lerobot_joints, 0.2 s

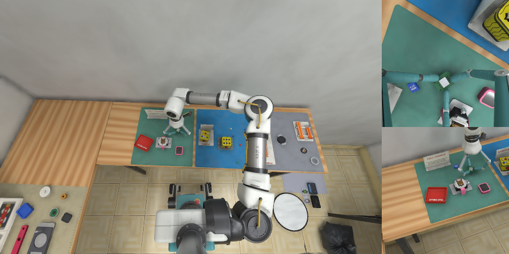R joints 111 15 -111 90 -76 73 76, 506 62 -6, 0 0 -100, -100 8 0, 31, tips 0 -23 166, 16 10 165, -20 13 167. Torso joints 265. Camera 136 -6 913, 40 -1 -92, -3 -100 0
{"j1.pos": 110.6, "j2.pos": 14.7, "j3.pos": -110.8, "j4.pos": 90.4, "j5.pos": -75.9, "j6.pos": 73.5, "j7.pos": 75.6, "grip.pos": 18, "thumb_x.pos": 0.0, "thumb_y.pos": -23.0, "thumb_z.pos": 166.5, "index_x.pos": 16.1, "index_y.pos": 9.6, "index_z.pos": 165.1, "middle_x.pos": -19.5, "middle_y.pos": 13.4, "middle_z.pos": 167.0, "t1.pos": 264.6}

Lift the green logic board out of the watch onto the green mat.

{"j1.pos": 109.6, "j2.pos": 14.5, "j3.pos": -111.4, "j4.pos": 90.3, "j5.pos": -76.9, "j6.pos": 72.5, "j7.pos": 75.9, "grip.pos": 9, "thumb_x.pos": 0.0, "thumb_y.pos": -20.0, "thumb_z.pos": 165.0, "index_x.pos": 16.4, "index_y.pos": 9.4, "index_z.pos": 165.8, "middle_x.pos": -17.0, "middle_y.pos": 9.4, "middle_z.pos": 165.5, "t1.pos": 264.7}
